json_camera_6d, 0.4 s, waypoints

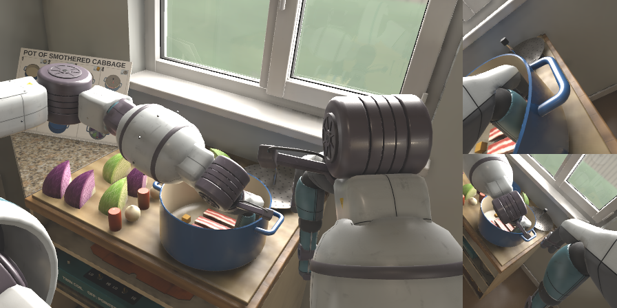R 110 118 592, -8 87 48, 11 -48 87, 119, tips 21 -14 152, 30 130 154, 6 130 154. L 30 208 947, -8 87 48, -40 41 -82, 14, tips 21 -34 153, 23 -82 155, 9 -55 93. Base. Camera 672, 9 -87 -48
{"right": {"position": [0.110, 0.118, 0.592], "rotation": [-0.991, -0.126, 0.052, 0.107, -0.475, 0.874], "gripper": 0.119, "thumb": [0.021, -0.014, 0.152], "index": [0.030, 0.130, 0.154], "middle": [0.006, 0.130, 0.154]}, "left": {"position": [0.030, 0.208, 0.947], "rotation": [0.912, 0.262, -0.317, -0.402, 0.411, -0.818], "gripper": 0.014, "thumb": [0.021, -0.034, 0.153], "index": [0.023, -0.082, 0.155], "middle": [0.009, -0.055, 0.093]}, "base": [0.000, 0.000, 0.000]}

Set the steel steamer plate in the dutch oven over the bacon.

{"right": {"position": [0.110, 0.118, 0.592], "rotation": [-0.991, -0.126, 0.052, 0.107, -0.475, 0.874], "gripper": 0.119, "thumb": [0.021, -0.014, 0.152], "index": [0.030, 0.130, 0.154], "middle": [0.006, 0.130, 0.155]}, "left": {"position": [0.043, 0.120, 0.915], "rotation": [0.908, 0.265, -0.325, -0.411, 0.408, -0.815], "gripper": 0.024, "thumb": [0.021, -0.026, 0.153], "index": [0.022, -0.090, 0.154], "middle": [0.009, -0.055, 0.092]}, "base": [0.000, 0.000, 0.000]}
